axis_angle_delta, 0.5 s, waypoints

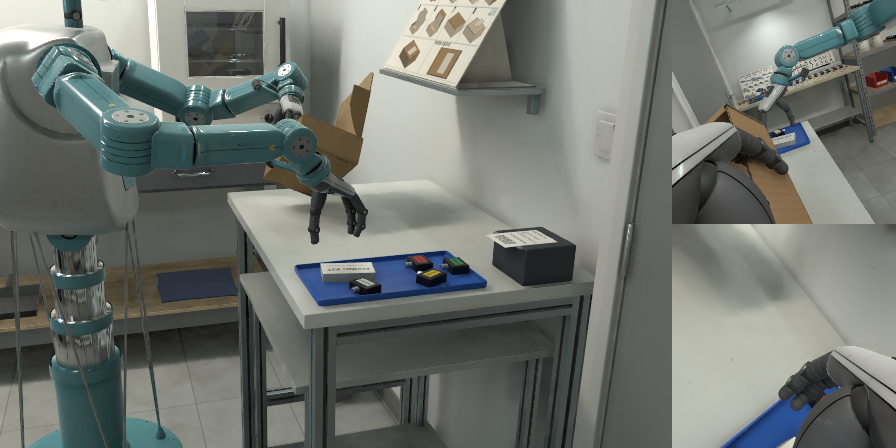R 534 -408 998, 0 0 -100, 92 40 0, 77, tips 15 1 124, 21 92 126, 4 93 126. L 491 8 1090, -35 -32 -88, -24 94 -25, 81, tips 15 1 124, 21 -94 125, 4 -95 125. Base. Camera 226 -1705 1442, 22 93 -30, 97 -23 1

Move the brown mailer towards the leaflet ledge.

right position: 0.0 0.0 0.0; thumb: 0.0 0.0 0.0; index: 0.0 0.0 0.0; middle: 0.0 0.0 0.0
left position: 0.1 0.0 0.0; rotation: 0.83 -0.56 -0.01 0.3; gripper: 8.0; thumb: 0.0 0.0 0.0; index: -0.1 0.1 0.0; middle: 0.0 0.0 0.1
base: 0.0 0.0 0.0
